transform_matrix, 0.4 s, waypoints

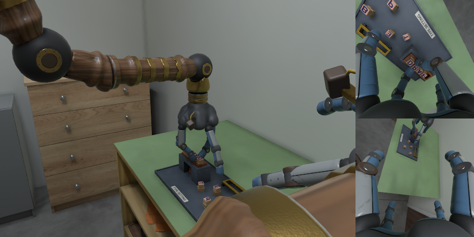R 622 -37 298, 15 75 -64, 97 -22 -3, 195, tips 0 -110 179, 109 0 179, 0 109 179, -109 0 179. L 593 479 91, -1 -1 -100, -96 -27 1, 10, tips 0 15 178, 116 0 177, 0 -14 178, -116 0 177. Camera 327 -293 508, 24 91 -34, 97 -26 -1
right matrix: 0.161 0.975 0.154 0.622 0.618 -0.221 0.754 -0.037 0.770 -0.026 -0.638 0.298; gripper: 0.195; thumb: 0.000 -0.110 0.179; index: 0.109 0.000 0.179; middle: 0.000 0.109 0.179; ring: -0.109 0.000 0.179
left matrix: 0.272 -0.962 -0.007 0.593 -0.962 -0.272 -0.009 0.479 0.007 0.009 -1.000 0.091; gripper: 0.010; thumb: 0.000 0.015 0.178; index: 0.116 0.000 0.177; middle: 0.000 -0.014 0.178; ring: -0.116 0.000 0.177

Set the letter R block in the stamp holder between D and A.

right matrix: 0.160 0.975 0.155 0.622 0.617 -0.221 0.755 -0.036 0.770 -0.025 -0.637 0.298
left matrix: 0.272 -0.962 -0.007 0.593 -0.962 -0.272 -0.010 0.479 0.007 0.009 -1.000 0.091; gripper: 0.014; thumb: 0.000 0.018 0.178; middle: 0.000 -0.016 0.178
